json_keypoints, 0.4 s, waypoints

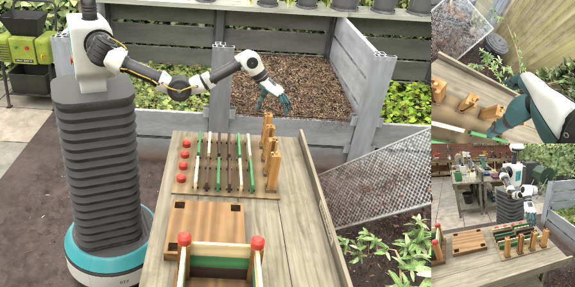R 641 -466 298, 0 0 -100, 86 -50 0, 96, tips 15 -12 123, 21 106 124, 4 106 125, -13 107 122, -28 104 102. Base. Camera -141 -1759 1045, 33 78 -53, 93 -35 5
{"arm": {"points": [641.2, -465.6, 418.4, 590.6, -436.9, 298.5, 691.0, -495.1, 298.3], "thumb": [15.0, -12.0, 123.1], "index": [21.1, 105.7, 124.2], "middle": [4.0, 106.3, 125.3], "ring": [-12.5, 106.7, 121.6], "little": [-28.1, 104.4, 102.2]}, "base": [0.0, 0.0, 0.000]}

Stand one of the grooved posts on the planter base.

{"arm": {"points": [640.9, -467.1, 417.9, 590.5, -438.1, 298.0, 690.8, -496.3, 297.9]}, "base": [18.8, 36.8, 0.122]}
